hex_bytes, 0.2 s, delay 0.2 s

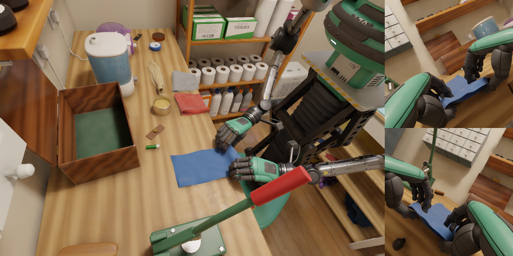R 187 603 393, -41 77 -49, -67 -62 -41, 24, tips 15 26 124, 21 65 126, 4 65 125, -13 66 122, -27 69 109. L 213 604 315, -61 77 19, 79 62 1, 13, tips 16 -37 122, 21 -63 124, 4 -69 124, -12 -65 122, -28 -67 109. Base. Camera 614, 7 78 63, 100 -10 0

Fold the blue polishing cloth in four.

8027F87E28427FA809E318018258008007D88008007DF8018007DC8008007D88008068067DF7C07F47FAF238047F380480080C7FF8008177FF800813800800813800800800800
